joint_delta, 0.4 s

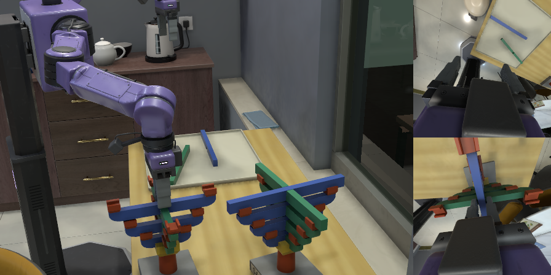R joints 90 113 82 49 -54 -102 -23, 108 -837 217, 0 0 -100, -15 -99 0, 22. L joints 131 7 71 90 102 97 -138, 421 -54 402, 0 0 -100, 0 -100 0, 94. Torso joints 805. Base. Camera -190 -1789 772, 36 85 -39, 91 -41 -4

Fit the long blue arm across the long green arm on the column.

R493504516506500489508500 B500500500
